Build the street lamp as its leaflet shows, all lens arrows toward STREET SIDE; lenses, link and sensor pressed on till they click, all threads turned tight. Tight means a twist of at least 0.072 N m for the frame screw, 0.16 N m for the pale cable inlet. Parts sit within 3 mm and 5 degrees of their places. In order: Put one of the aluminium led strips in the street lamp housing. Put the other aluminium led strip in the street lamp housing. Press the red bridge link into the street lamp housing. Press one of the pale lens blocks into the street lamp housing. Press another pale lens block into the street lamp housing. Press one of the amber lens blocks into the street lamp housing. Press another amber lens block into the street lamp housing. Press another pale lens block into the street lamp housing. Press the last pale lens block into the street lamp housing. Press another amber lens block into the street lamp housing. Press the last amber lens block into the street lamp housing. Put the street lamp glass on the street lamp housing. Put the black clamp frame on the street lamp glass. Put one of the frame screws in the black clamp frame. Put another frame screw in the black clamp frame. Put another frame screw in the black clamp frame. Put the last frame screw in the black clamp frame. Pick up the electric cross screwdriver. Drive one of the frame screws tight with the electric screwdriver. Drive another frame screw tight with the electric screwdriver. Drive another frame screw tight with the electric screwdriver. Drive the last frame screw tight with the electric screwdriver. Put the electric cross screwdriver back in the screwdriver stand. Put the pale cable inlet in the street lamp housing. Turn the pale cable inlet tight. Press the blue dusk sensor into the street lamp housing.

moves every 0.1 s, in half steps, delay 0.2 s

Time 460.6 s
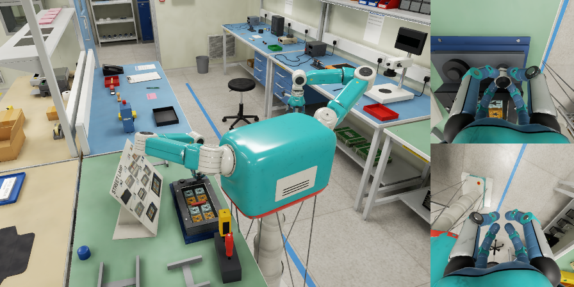C532 R598690616500600500599500489017t500485623i516500623m500515623r485500623e668632598 L470748575500600500555500584023t500519622i516500621m500483621r483500622e422670527

L505502496501598498500i485501492m499518490r520501489
L503500495501596498500i485502492m499518490r520502489
L503500495501596498500i485502492m499519490r520502489
L503500495498598499500i485502492m499518490r520502489
L503502495498598499500i485502492m499518490r520502489
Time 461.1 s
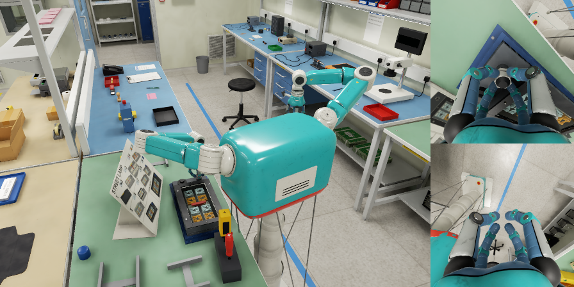C532 R598690616500600500599500489017t500485623i516500623m500515623r485500623e668632598 L471748575500600501599500510023t500519622i516500621m500483621r483500622e423668528

L503502495500596500500i485502492m499518490r520502489
L501500494501596498500i485502493m499518490r520502489
L501500494501598498500i485502493m499518490r520502489
L501502494500598500500i485502493m499519490r520502489
L501502494500596500500i485502492m499518490r520502489
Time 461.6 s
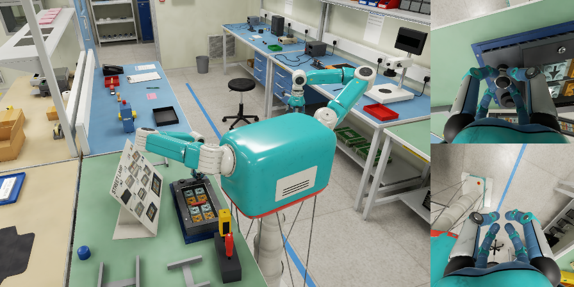C532 R598690616500600500599500489017t500485623i516500623m500515623r485500623e668632598 L471748576500600501570500429023t500519622i516500621m500483621r483500622e423667528

L501502494498596499500i485502492m499518490r520502489
L501502494498596499500i485502492m499518490r520502488
L499502493500596500500i485502492m499518490r520502488
L498500495500598500500i485502492m498518490r521502488
L498500495500590500500i485502493m498518490r521502489
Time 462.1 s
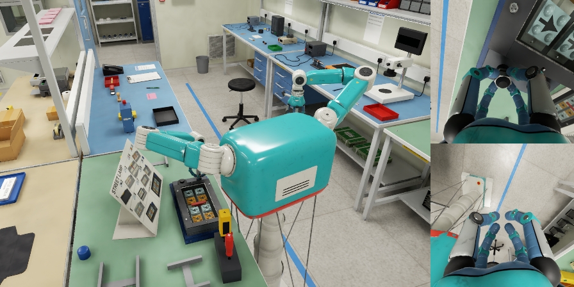C532 R598690616500600500599500489017t500485623i516500623m500515623r485500623e668632598 L471748575500600500489500401023t500519622i516500621m500483621r483500622e424665529

L498502495500556500500i485502493m498518490r521502489
L498500495500522500500i485502492m498518490r521502488
Li485502492m498518490r521502488
Li485502492m498518490r521502488
L501498498500500500500t500489495i489502495m499514493r516502492
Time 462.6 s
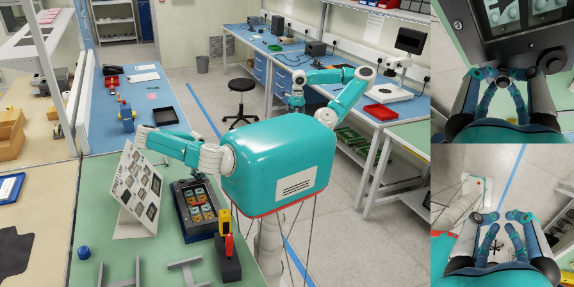C532 R598690616500600500599500489017t500485623i516500623m500515623r485500623e668632598 L471748575500600501434501425023t500519622i515500621m500483621r482500622e424664529

Lt500496499i496501499m499505498r506501498
Lt500501500i501500500m500499500r499500500
Lt500502500i502500500m500498500r498500500
Lt500503500i503500500m500497500r497500500
Lt500503500i504500500m500497500r497500500
Li503500500m500497500
Li505500500m500497500r497500500
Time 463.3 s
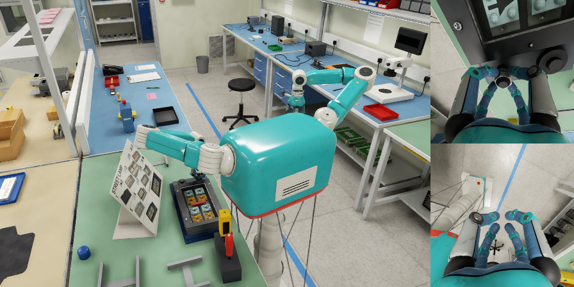C532 R598690616500600500599500489017t500485623i516500623m500515623r485500623e668632598 L471748575501600501433501426029t500522622i518500621m500480622r479500622e424664530

Lt500502500i505500501m500496501r496500500
Li505500501m500496501
L500496500500498500500t500502501r497500501
L499494497500484500500i503500501m500498501
L499492497497464501500
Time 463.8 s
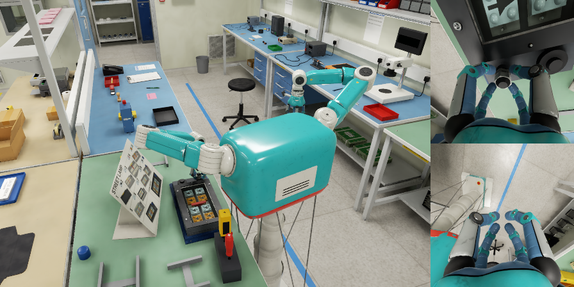C532 R598690616500600500599500489017t500485623i516500623m500515623r485500623e668632598 L471749575501600501433501426036t500525622i524500622m500475622r475500622e424664530

L499494497497432501500
L501498498499404502500m500499500
L501498498499390502500
L501496498500386500500
L500498500500386500500e499508497
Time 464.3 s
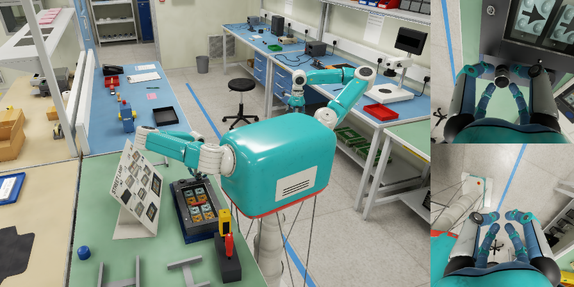C532 R598690616500600500599500489017t500485623i516500623m500515623r485500623e668632598 L471748575500600500484500401039t500526623i526500623m500474623r473500623e423665529

L500498500499388502500
L501498498499388502500
L501498498499388502500
L501498498499388502500
L501496498500386500500
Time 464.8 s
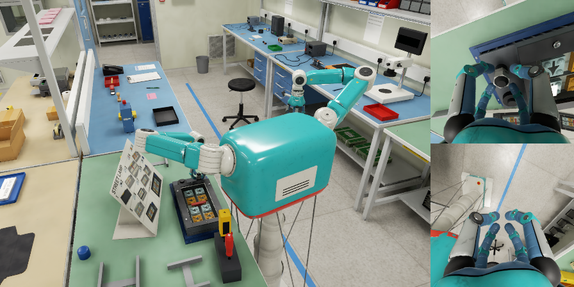C532 R598690616500600500599500489017t500485623i516500623m500515623r485500623e668632598 L471748575500600500577500436040t500526623i526500623m500473623r473500623e423667528

L501496498500386500500e496508494
L501498498499388502500
L500498500499388502500
L500498500499386502500
L501498498499388502500
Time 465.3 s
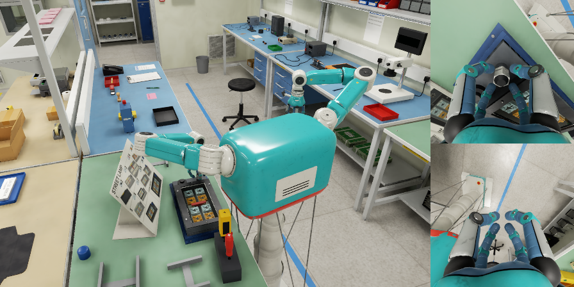C532 R598690616500600500599500489017t500485623i516500623m500515623r485500623e668633598 L471748575500600500594500534040t500526623i526500623m500473623r473500623e422671527

L503498499500388500500e501510498
L501498498500388500500
L498496499499386502500
L501498498499386502500
L503498499499388502500
